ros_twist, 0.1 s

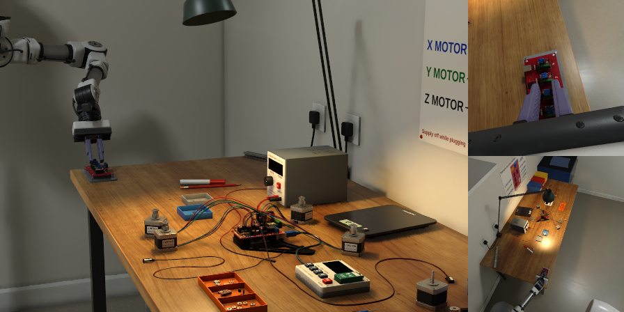R 598 -283 50, 18 -63 -76, -96 -28 1, 20. Base. Camera 896 -2551 548, 5 98 -21, 100 -5 0

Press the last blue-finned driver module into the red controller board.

twist: {linear: {x: -0.002, y: 0.004, z: 0.042}, angular: {x: 0.00, y: 0.00, z: 0.00}}
gripper: {position: 0.020}
cmd_vel: {linear: {x: 0.000, y: 0.000}, angular: {z: 0.00}}
